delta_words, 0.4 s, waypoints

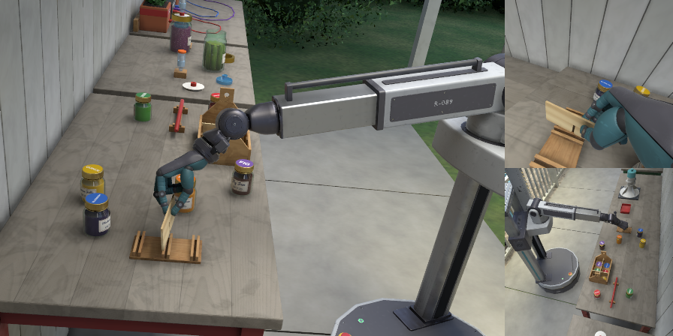R -99 638 1021, 0 90 -44, -100 -1 0, 0, tips 15 40 122, 23 56 121, 6 54 122, -8 30 73, -17 30 63. Base. Camera 1523, 6 45 89, 99 -12 0

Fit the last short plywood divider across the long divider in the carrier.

R right 18 up 60 away 72 tipnear 1 cw 13t501510496i499496499m500495498r500498494l501500497
